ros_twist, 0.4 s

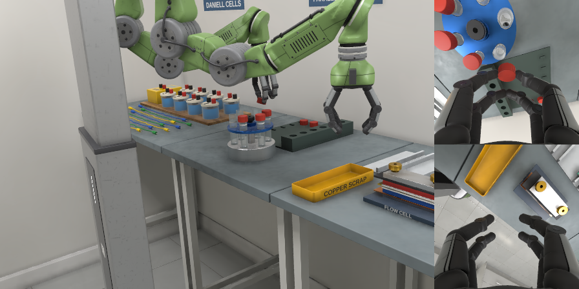R 338 -527 208, 0 0 -100, 79 -61 0, 42, tips 19 -28 146, 18 29 146, -18 29 147, -18 -29 147. L 436 40 172, 10 -1 -100, 15 99 0, 24, tips 19 20 146, 18 -20 146, -18 -6 141, -18 6 141. Base. Camera -345 -1391 508, 36 89 -29, 91 -40 -8

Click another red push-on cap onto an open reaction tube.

right_twist: {linear: {x: 0.000, y: 0.000, z: 0.000}, angular: {x: 0.00, y: 0.00, z: 0.00}}
right_gripper: {position: 0.042}
right_thumb: {thumb_x: 0.000, thumb_y: 0.000, thumb_z: 0.000}
right_index: {index_x: 0.000, index_y: 0.000, index_z: 0.000}
right_middle: {middle_x: 0.000, middle_y: 0.000, middle_z: 0.000}
right_ring: {ring_x: 0.000, ring_y: 0.000, ring_z: 0.000}
left_twist: {linear: {x: -0.042, y: -0.029, z: -0.003}, angular: {x: 0.01, y: 0.07, z: -0.14}}
left_gripper: {position: 0.010}
left_thumb: {thumb_x: 0.000, thumb_y: 0.000, thumb_z: 0.000}
left_index: {index_x: 0.000, index_y: 0.000, index_z: 0.000}
left_middle: {middle_x: 0.000, middle_y: 0.000, middle_z: 0.000}
left_ring: {ring_x: 0.000, ring_y: 0.000, ring_z: 0.000}
cmd_vel: {linear: {x: 0.000, y: 0.000}, angular: {z: 0.000}}
